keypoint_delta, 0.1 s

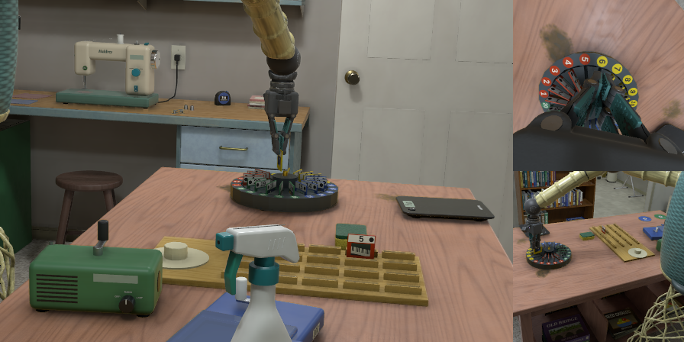R 77 390 2108, 0 100 0, 99 0 16, 2. Base. Camera 1271, 1 21 98, 100 -4 0

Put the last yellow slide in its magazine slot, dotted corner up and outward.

R499502500505501500496501499 B500500500
